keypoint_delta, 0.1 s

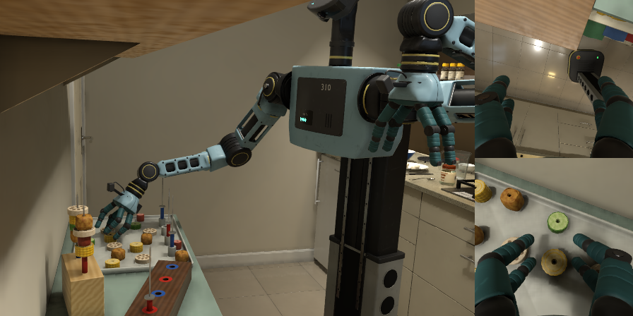R -385 503 1404, -49 77 -41, -65 0 76, 50, tips 19 -33 131, 19 33 131, -19 33 131, -19 -34 131. L 303 121 800, 0 100 0, -50 0 86, 112, tips 19 66 131, 19 -66 131, -19 -66 131, -19 66 131. Base. Camera 548, 1 18 98, 100 -4 0

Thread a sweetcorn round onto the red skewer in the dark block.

R500510499503499497498499504i500500500m500501500r500499500 L500500500 B500500500
